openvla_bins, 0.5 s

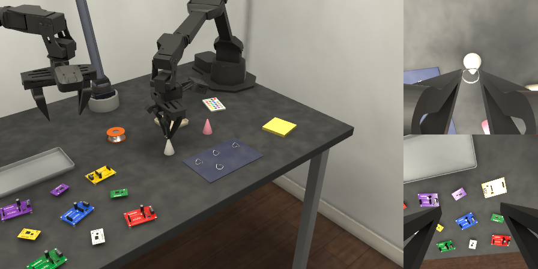R -311 -48 901, -7 86 51, 86 -21 46, 66. L -89 -4 1072, 1 85 52, -46 -46 76, 20. Camera 625, 0 -85 -53

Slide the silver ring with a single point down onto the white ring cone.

128 128 128 128 128 128 255 129 146 140 128 129 129 67
